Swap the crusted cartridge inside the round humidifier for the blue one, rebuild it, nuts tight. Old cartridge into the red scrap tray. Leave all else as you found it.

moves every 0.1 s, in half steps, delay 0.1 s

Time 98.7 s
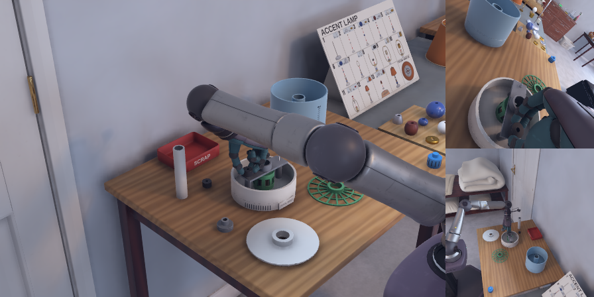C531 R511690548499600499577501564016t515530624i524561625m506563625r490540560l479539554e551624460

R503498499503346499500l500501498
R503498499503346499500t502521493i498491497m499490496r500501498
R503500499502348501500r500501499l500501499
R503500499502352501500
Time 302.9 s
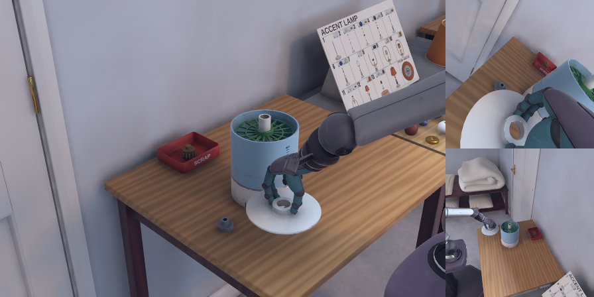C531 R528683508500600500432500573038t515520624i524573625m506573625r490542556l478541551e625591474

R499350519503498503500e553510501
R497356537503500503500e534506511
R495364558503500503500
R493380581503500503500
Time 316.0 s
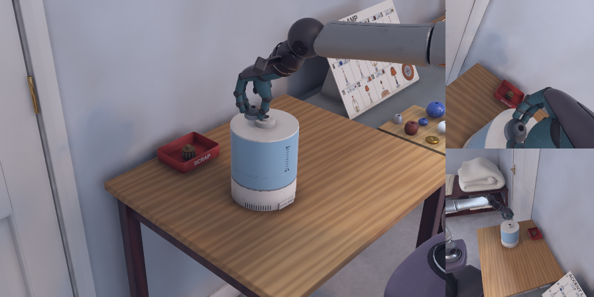C531 R515650547494600506431492572030t515524624i524570625m506570625r490542556l478542551e613591479

R531520537t500510498r500501500
R516518519501500503500
hold
R504506501502500501500
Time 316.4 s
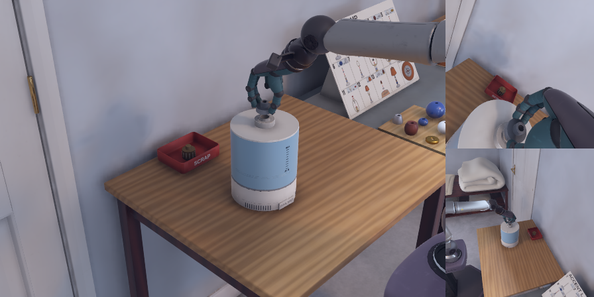C531 R521653555493600507431491572030t515524624i524570625m506570625r490543556l478542551e614591479

hold
hold
hold
hold
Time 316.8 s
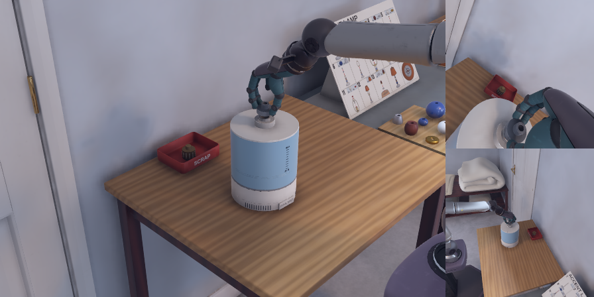C531 R521653555493600507431490572030t515524624i524569625m506570625r490543556l478542551e614591479

hold
R503500499
R503504499
R503508499
R503510499
R503510499
R503510499
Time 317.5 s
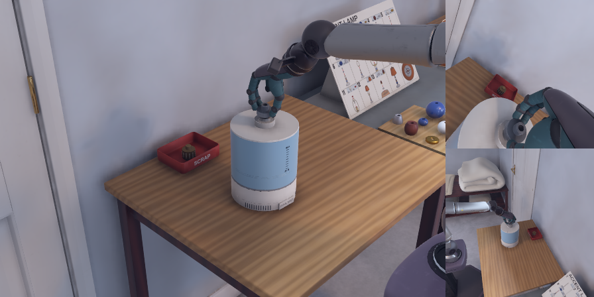C531 R521655555493600507431490572030t515524624i524569625m506570625r490543556l478542551e614591479

R502508501
R502506501
hold
R502502501
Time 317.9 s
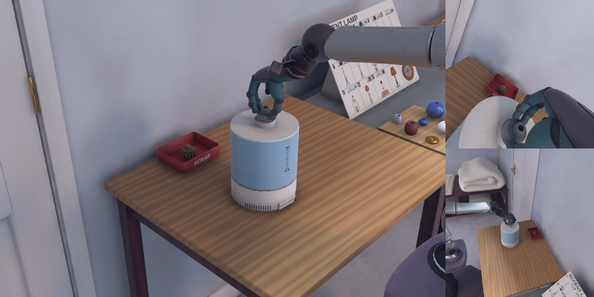C531 R521656555493600507431490572030t515524624i524569625m506570625r490543556l478542551e614591479

hold
R501500503
R501500503
R501500503
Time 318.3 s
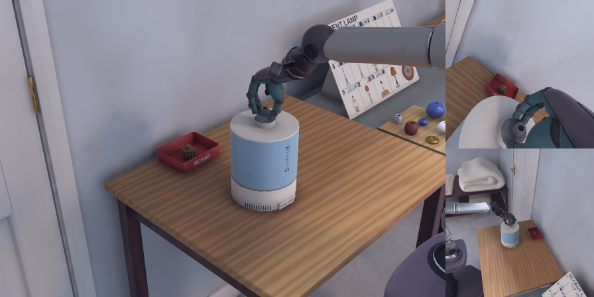C531 R521656555493600507431490572030t515524624i524569625m506570625r490543556l478542551e613591479

R501502503498500499500
R503504503491500496500
R503504503483500494500
R501504503483500494500
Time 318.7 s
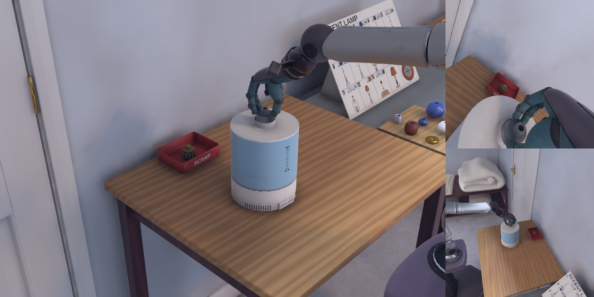C531 R521657556495600504431494573030t515524624i524569625m506570625r490543556l478542551e611591480

hold
hold
R503500499
hold
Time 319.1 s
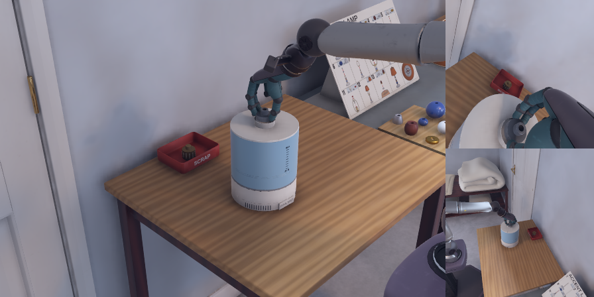C531 R521657556497600499431499573031t515524624i524569625m506570625r490543556l478542551e609591481

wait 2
Rt501507499i499496499m500497499
Rt500502500i500499500m500499500
Rt500499500i500501500m500501500
Rt500497500i500503500m500503500
Rt500497500i500504500m500504500
hold
Rt500498500i500502500m500501500r500499502l500499501
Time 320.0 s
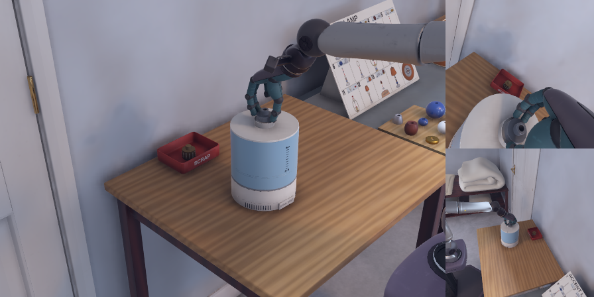C531 R521658556497600499431499573037t515521624i524573625m506574625r490543556l478542551e610591481

Rr500497503l501498505
R502496501t500496500i500504500m500503500r500498506l500499503
R502480501r500499504l501499505
R504460500l501499504
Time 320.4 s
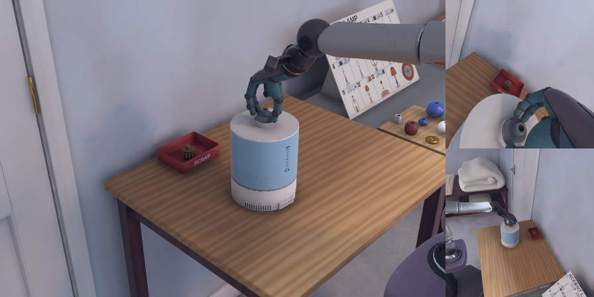C531 R521657556497600499431499573043t515518624i524576625m506576625r490540561l478540555e610591481

R511430493r500500502
R521408484t500494500i500505500m500505500r500500502l500499502
R537404471t500488500i500512500m500512500r500500502
R548412463r500500502l500500501
